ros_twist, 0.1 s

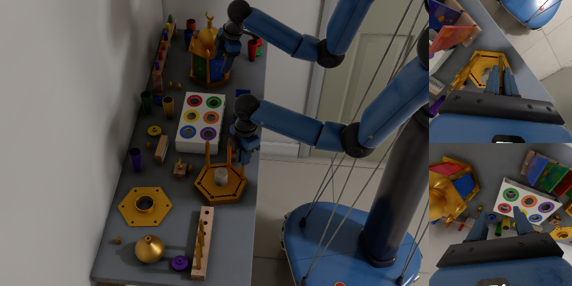R 467 -379 213, 22 -9 -97, -21 97 -14, 54. L 460 -9 125, 0 0 -100, -39 92 0, 12. Base. Camera 724 1082 1404, -11 -67 -73, -99 16 0

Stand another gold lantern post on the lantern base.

right_twist: {linear: {x: 0.000, y: 0.000, z: 0.000}, angular: {x: 0.00, y: 0.00, z: 0.00}}
right_gripper: {position: 0.054}
left_twist: {linear: {x: 0.000, y: -0.002, z: -0.030}, angular: {x: 0.00, y: 0.00, z: 0.00}}
left_gripper: {position: 0.000}
cmd_vel: {linear: {x: 0.000, y: 0.000}, angular: {z: 0.00}}
